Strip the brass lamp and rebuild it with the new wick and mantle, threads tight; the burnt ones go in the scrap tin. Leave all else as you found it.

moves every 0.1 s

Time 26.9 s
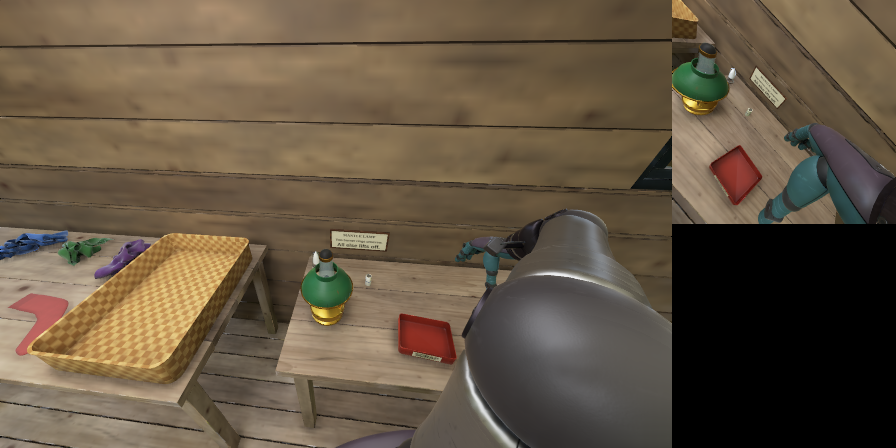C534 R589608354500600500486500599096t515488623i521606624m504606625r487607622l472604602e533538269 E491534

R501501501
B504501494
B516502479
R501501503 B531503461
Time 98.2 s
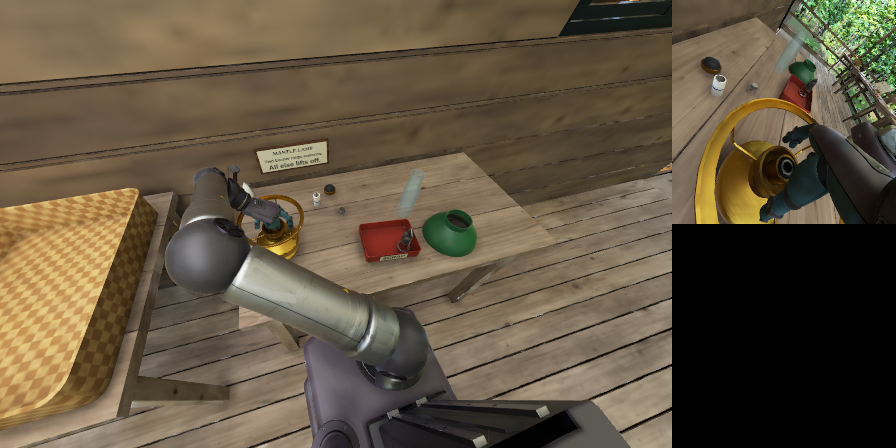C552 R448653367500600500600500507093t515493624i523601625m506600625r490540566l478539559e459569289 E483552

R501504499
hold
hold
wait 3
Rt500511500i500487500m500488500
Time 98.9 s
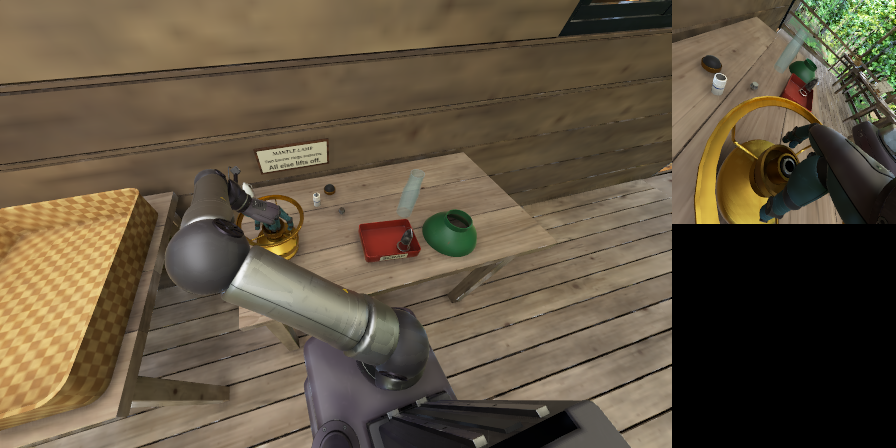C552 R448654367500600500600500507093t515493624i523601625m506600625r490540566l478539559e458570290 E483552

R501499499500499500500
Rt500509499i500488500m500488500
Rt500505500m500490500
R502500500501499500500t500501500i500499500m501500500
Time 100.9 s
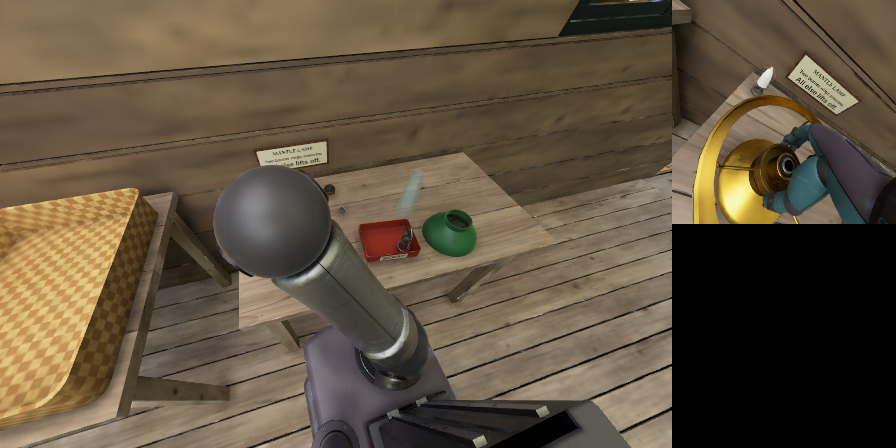C552 R447654367501600499482501598066t517505625i524587625m506586625r490542557l478542551e488543285 E483552

R502499499500465501500
R502499499500469501500e543493536
R502499499500471500500
R502500499500473500500
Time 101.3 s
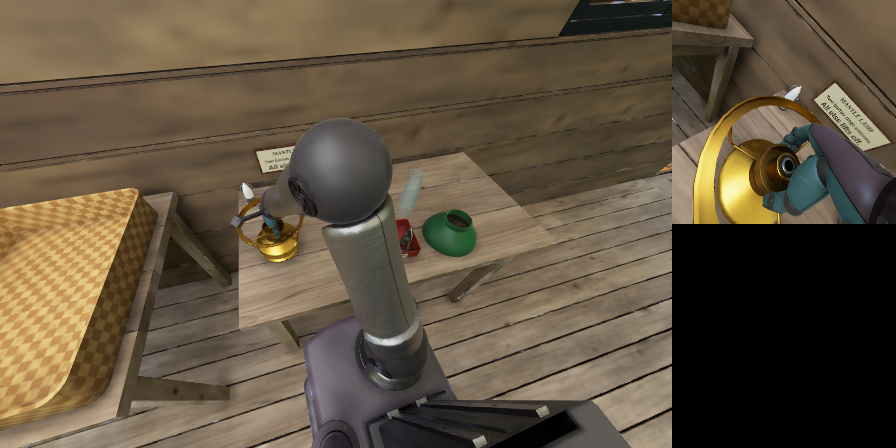C552 R447654367501600500446501584066t516505625i524587625m506586625r490542556l478542551e503540296 E483552

R502500499500473500500
R502500499500472501500e549508542
R502499499500470501500
R502499499499468501500e551518544
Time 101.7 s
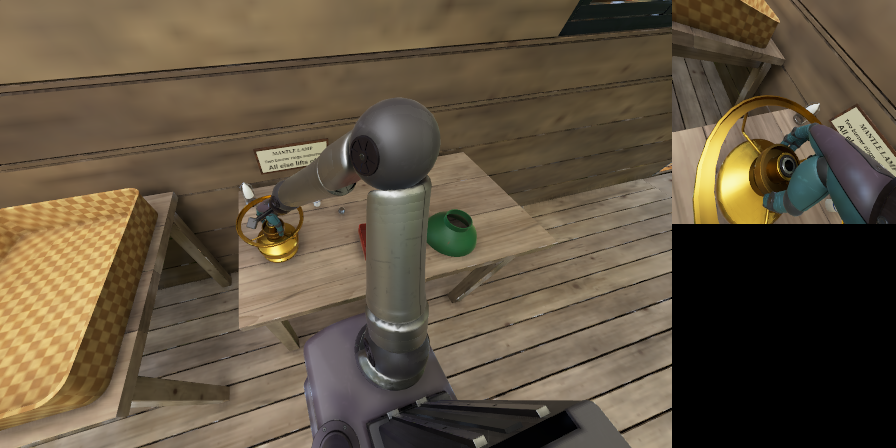C552 R447654367501600500422500563066t516505625i524587625m506586625r490542556l478542551e518541310 E483552

R502499499499462500500
R502499499499457501500
R503499499500452501500
R503498499500450501500
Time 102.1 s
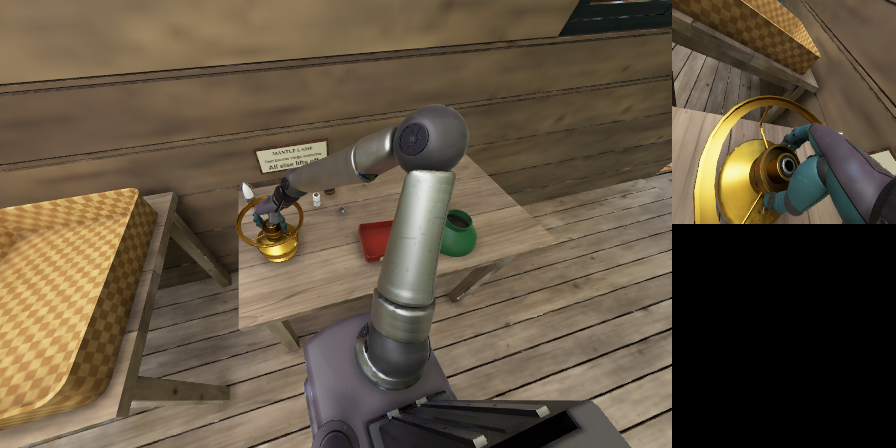C552 R447654367501600500402501521066t515505625i524587625m506587625r490542556l478542551e536552326 E483552

R503498500500449501500
R503498500499448500500
R503499500499447500500
R502499500499446500500
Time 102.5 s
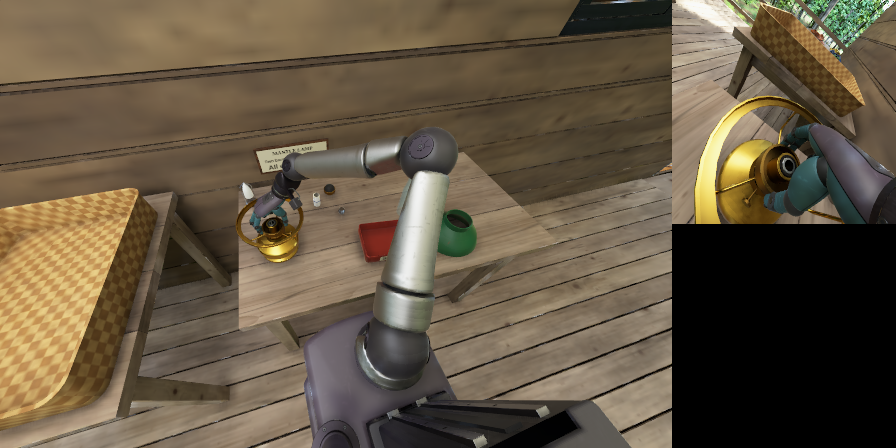C552 R447654367500600500407501462066t515505625i524587625m506587625r490542556l478542551e542568341 E483552

R502499500500446500500
R502499500500448500500
R502499500500452500500
R502499500499458500500
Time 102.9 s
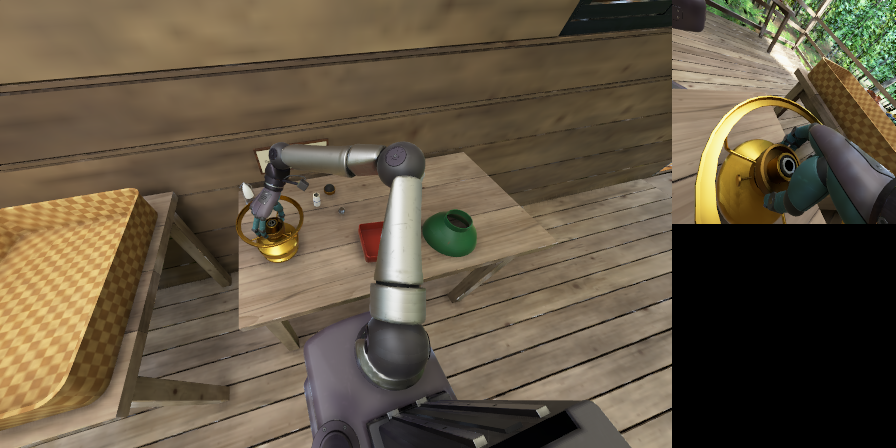C552 R447654367500600501446500416066t515505625i524587625m506587625r490542556l478542551e534580350 E483552

R502499500499466500500
R502499500500475499500
R502499500500485499500
hold
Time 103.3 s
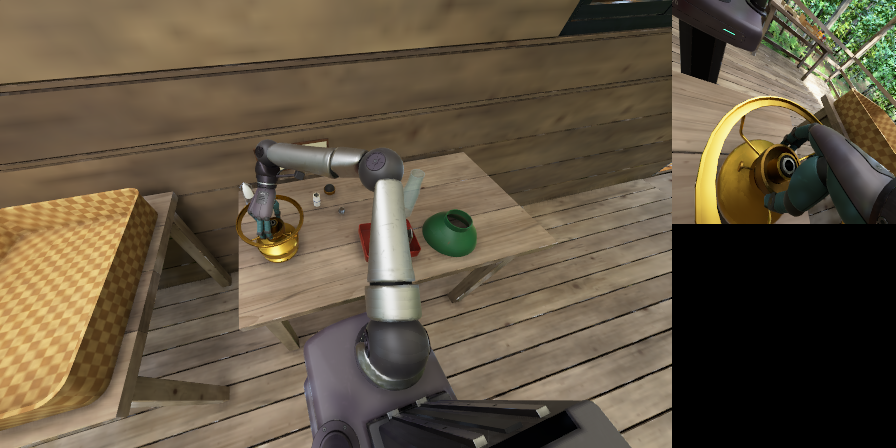C552 R447654367500600500476500403066t515506625i524587625m506587625r490542556l478542551e525585352 E483552

R502499500500498500500
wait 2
Rt502532496i499483499m500484497r500501500
R502499500500500500500t500508500i500496500m500496500r500501500
Rt500498500i500501500m500501500r500499500
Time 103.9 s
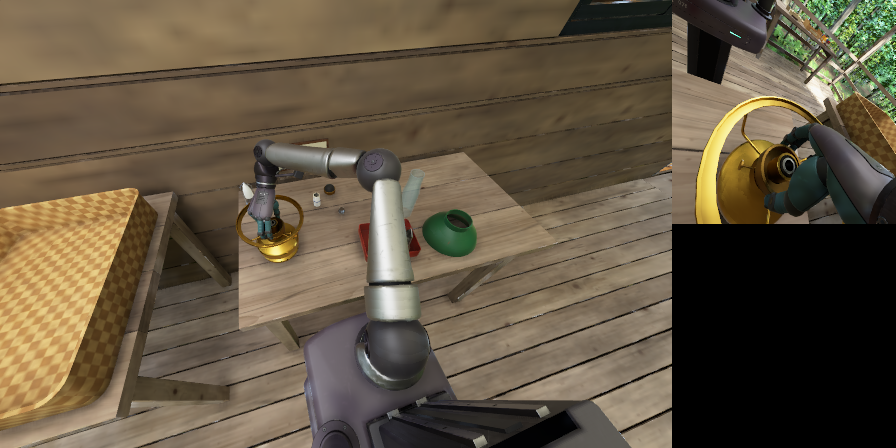C552 R447654367500600500479500402068t514505625i524588625m506588625r490543556l478542551e525585352 E483552

R502499500500501500500t500496500i500503500m500503500r500499500
R502498500500508500500t501493500i500506500m500506500r500499501l500500501
R501497500500517500500t501487499i500511501m500515500r500499504l500498503
R501497499500529500500t501491499i500510500m501512499r500499503l501498505
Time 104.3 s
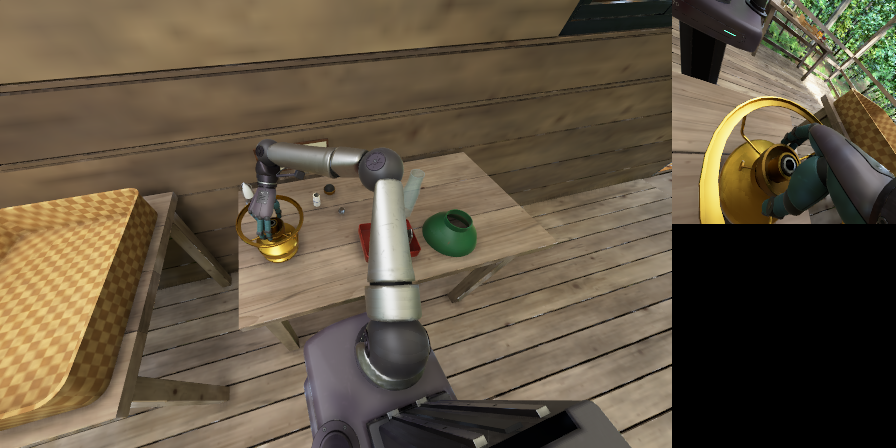C552 R448654367500600500472500404086t515496624i524597626m506597626r490541558l478542552e526584351 E483552

R501496499500539500500t500497499i500504499m501504499r500499506l500499503
R501496499501549500500t500501501l501498503
R501496499501556501500r500500504l501499503
R501498499500561501500r500500502l501499503
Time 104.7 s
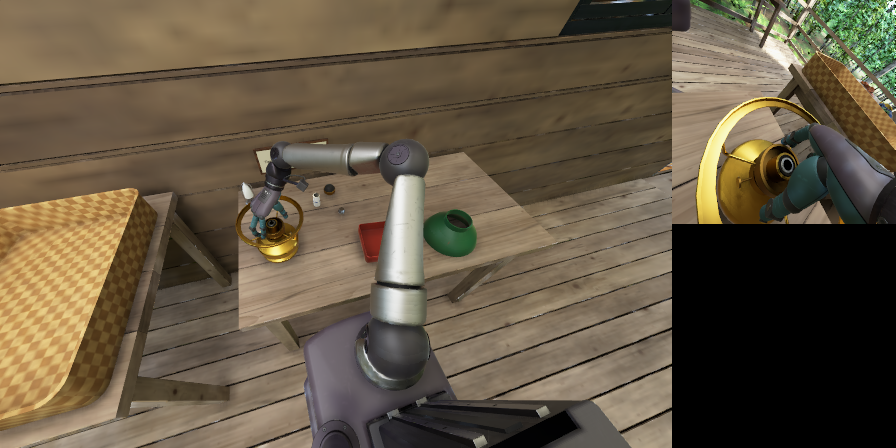C552 R447653367501600501428501431091t515492624i524597627m507601625r490540564l479539557e537575346 E483552

R501499499500563501500r500500502
R501499499500563501500r500500502l500500502
R501499499500562501500
R501500499501561500500
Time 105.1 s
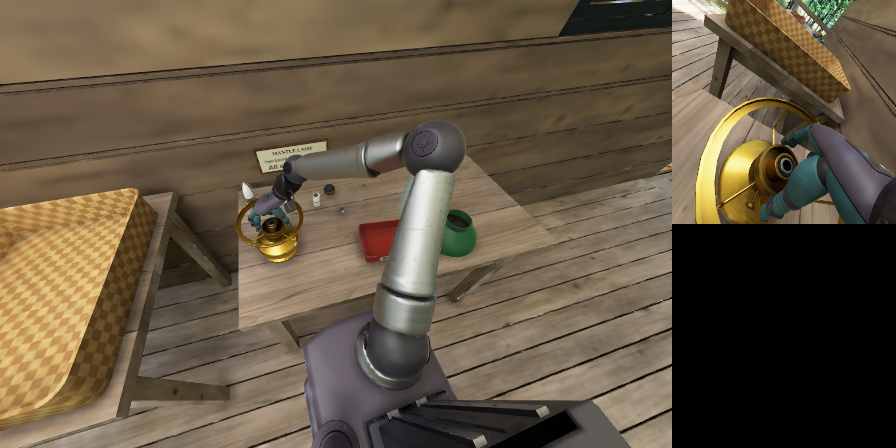C552 R447653367501600500400501496091t515493625i524597627m507601625r490540566l479539560e541558332 E483552

R501500499501558500500
R501499500501550500500
R501497500501541501500e449471449
R501497500502534501500
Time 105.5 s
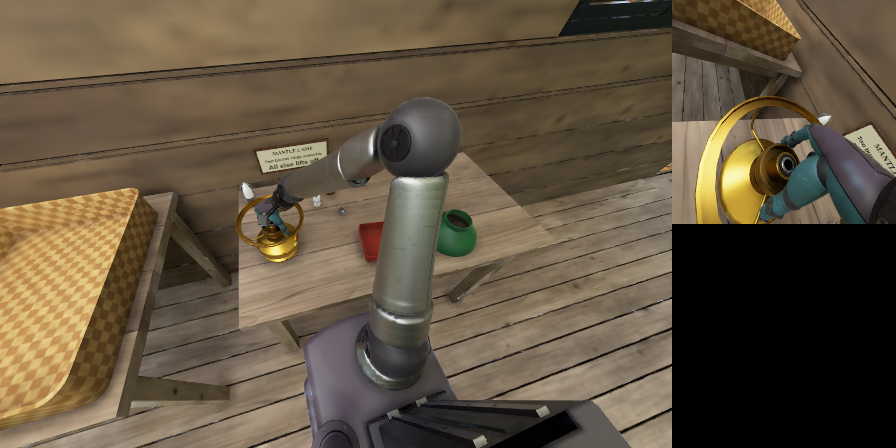C552 R448653367501600499416501554091t515493625i524597627m507601625r490540566l479539560e524543314 E483552

R501497500501531501500e453486457
R500497499501529500500
R500497500501528500500e455495460
R500498499501528500500
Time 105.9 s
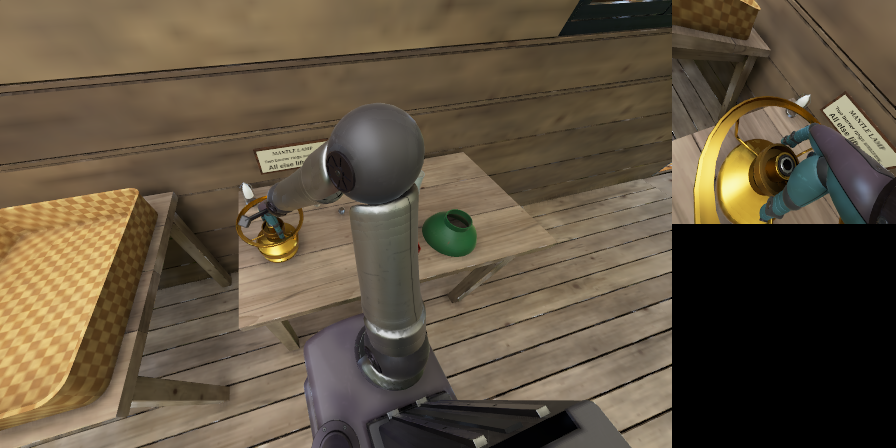C552 R447653367500600499439501580091t515493625i524597627m507601625r490540566l479539560e508539300 E483552

R501498500501530500500e459502464
R501498500501532500500
R501498500501536500500e462508469
R501498500501543500500
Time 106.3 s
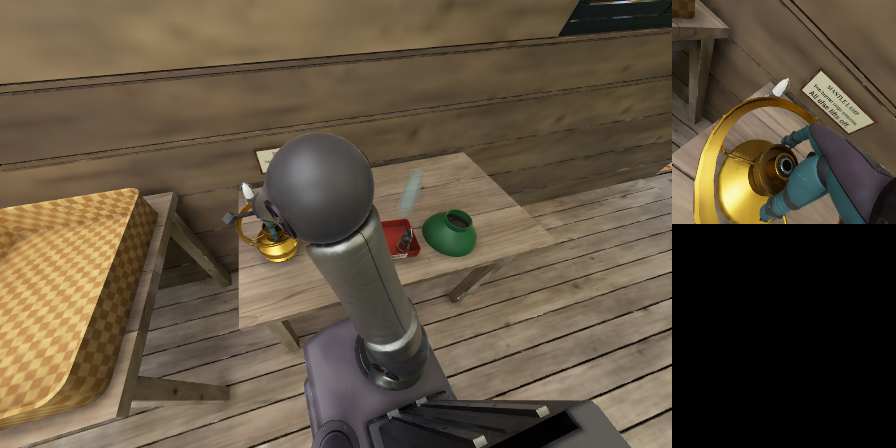C552 R448653367500600499471501596091t515493625i524597627m507601625r490540566l479539560e495540288 E483552

R501498500501551500500
R501498500501556500500
R500499499501559500500
R501500499500561500500
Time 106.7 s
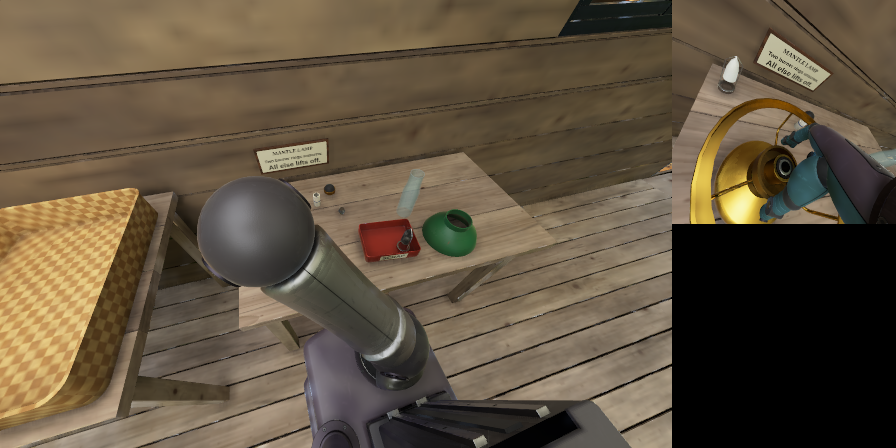C552 R448652368500600500532500595091t515493625i524597627m507601625r490540566l479539560e481547282 E483552

R500500498500561500500
R500502498499560500500
R500503498499557500500
R501504498499551500500
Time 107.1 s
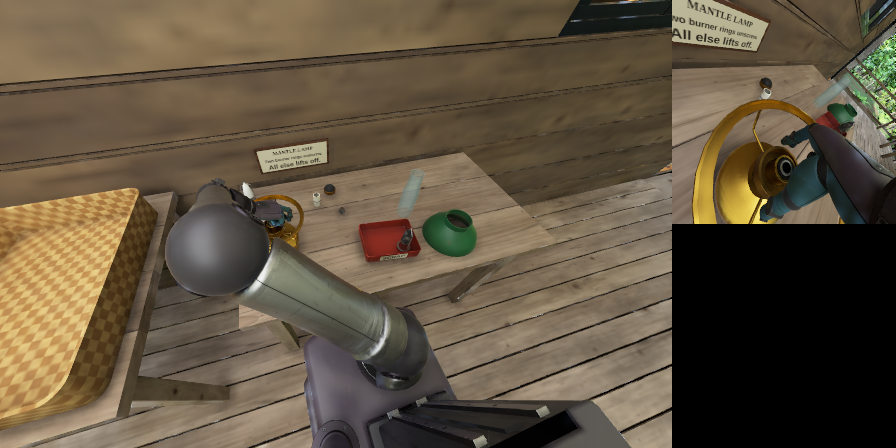C552 R448653367500600501585500552091t515493625i524597627m507601625r490540566l479539560e468558285 E483552

R501503499499542500500
R501503499499533500500
R501502499499523500500
R501501499499513500500
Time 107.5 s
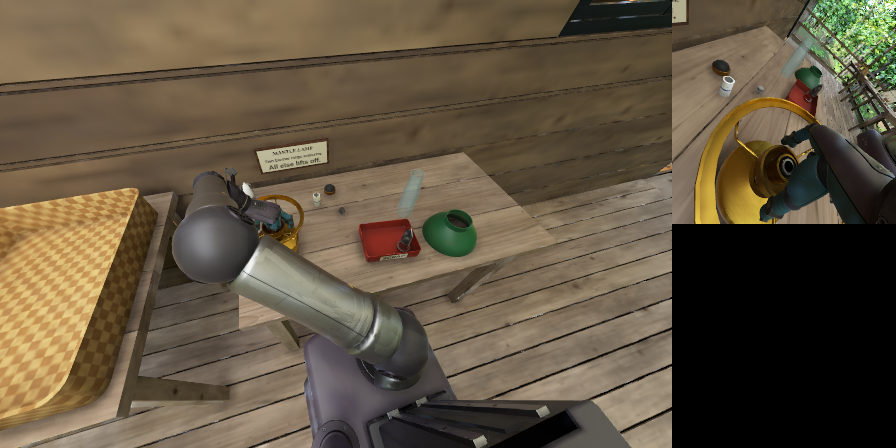C552 R448654367500600501599500512091t515493625i524597627m507601625r490540566l479539560e462566292 E483552

hold
hold
hold
Rt500504500i500503499m500494501
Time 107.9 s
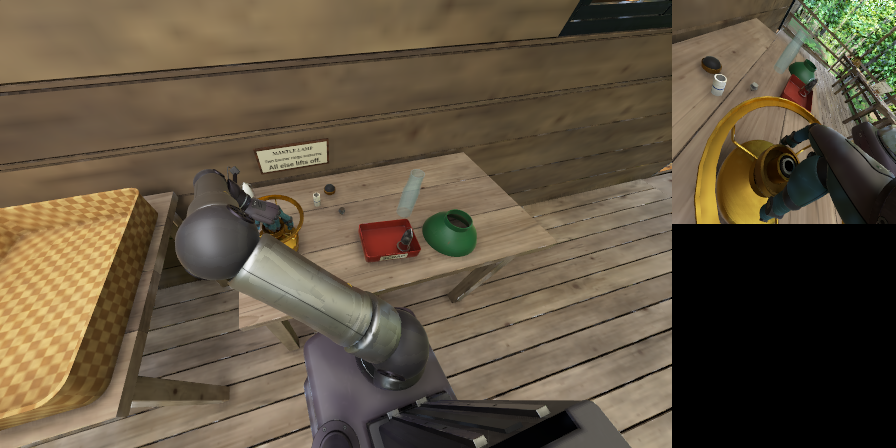C552 R448654367500600500600500507090t515493625i524597627m507601625r490540566l479539560e462567293 E483552

Rt500511500i500496499m500487501
Rt500511499i500496498m500488500
R502499499500499500500t500510499i500496498m500489499
Rt500498500i500493499m500495500
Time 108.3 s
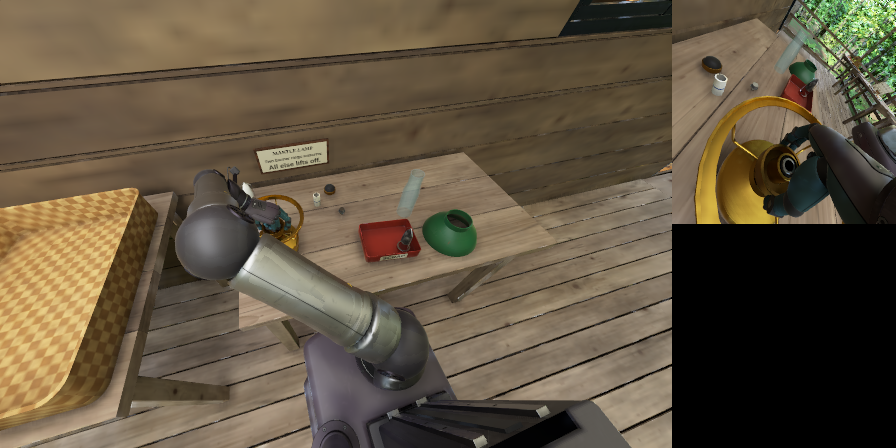C552 R448654367501600500600500507072t515503624i523591625m507588625r490540566l479539560e462567293 E483552

R502499500500498500500i500489500m500501500
R501499500500493501500t500520499i500494500m500493499r500500499l500500499
R500499499500485501500t502540495i499490500m499485497r500500497l501500497
R501499499500473500500t503552488i499482499m499478495
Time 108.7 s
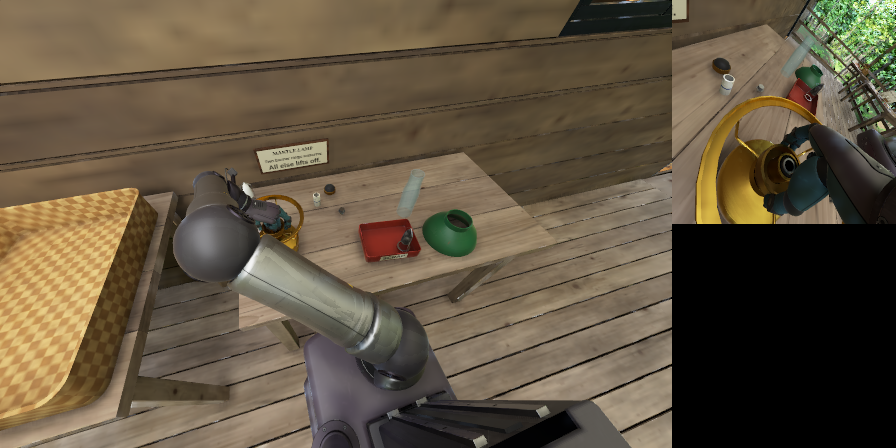C552 R448654367500600500598500518067t516505624i523588625m506588625r490540564l479539558e463565292 E483552

R502499499500463500500t503548489i499479499m499476495r500500497l501500497
R503499499500455500500t503548488i499477498m500475494r500500497
R503499500500450500500r500500497l500500498
R503499500501448500500i498478498r500500497l500500498
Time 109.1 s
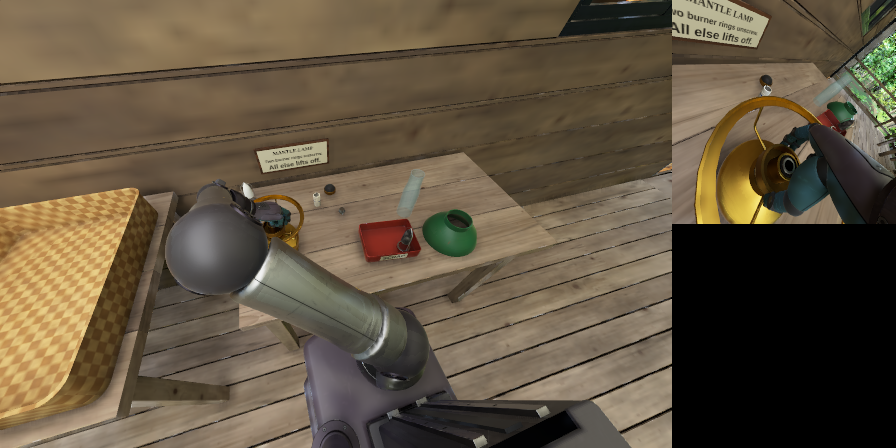C552 R448654367500600500577500564066t516506625i524587626m506587625r490540561l479539555e468557285 E483552

R502499500501448500500
R502499500500448500500r500501497l500501498
R502499500500449500500
R503499500500451500500
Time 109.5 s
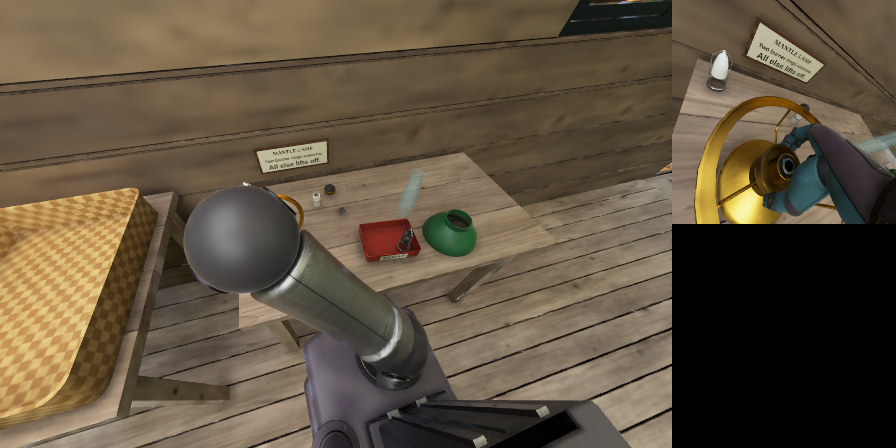C552 R447654367500600500528500596066t517506625i523587626m506587625r490541558l479540553e479548282 E483552

R503499499500452500500t501549488m500476495r499501498l500501499
R503499500500454500500
R503500500500456500500
R503500500500460501500r500502499l500501499
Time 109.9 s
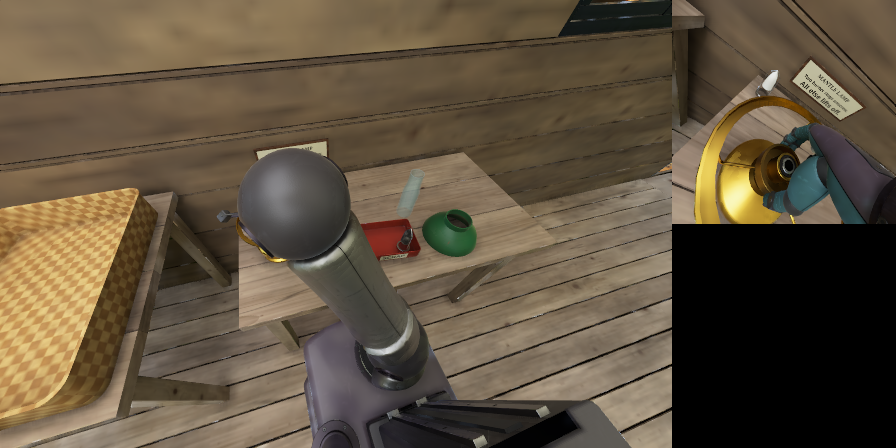C552 R447654367501600500475501597066t517506625i524587626m507587625r490542556l478541552e491542287 E483552

R503500500500465501500
R503500500500468500500
R502500500500471500500e543498537
R503500500500472500500
